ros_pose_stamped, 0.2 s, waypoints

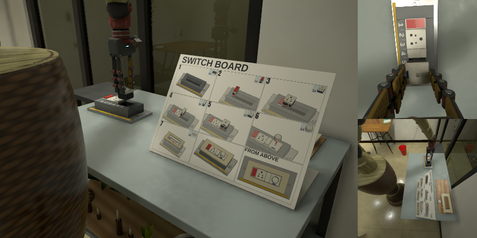R 673 154 116, 0 -1 -100, 98 -19 0, 45. Base. Camera -180 -470 399, 84 40 -37, 42 -91 0
pose: {position: {x: 0.6730, y: 0.1539, z: 0.1165}, orientation: {x: 0.770, y: 0.638, z: -0.004, w: 0.002}}
gripper: {position: 0.0446}
base: {forward: 0.0000, left: 0.0000, turn_left: 0.000}

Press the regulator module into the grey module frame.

pose: {position: {x: 0.6736, y: 0.1546, z: 0.1146}, orientation: {x: 0.770, y: 0.638, z: -0.002, w: 0.000}}
gripper: {position: 0.0347}
base: {forward: 0.0001, left: -0.0007, turn_left: 0.000}
